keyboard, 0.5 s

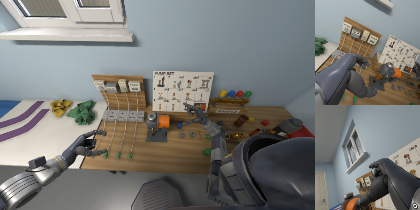R 159 493 364, -100 0 2, 2 -71 71, 72, tips 15 -12 123, 16 105 124, 6 45 80, -10 40 66, -21 39 59. L -240 461 184, 83 48 29, 34 0 -94, 66, tips 15 -6 124, 24 -87 125, 6 -87 125, -10 -40 66, -21 -39 59. Base. Head -14 49. Camera 788, 0 75 66, 100 0 0

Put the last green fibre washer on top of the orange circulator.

R> d6 f3 s1 l2 x11 thumb -1 10 1 index 0 -12 1 middle 0 0 -5
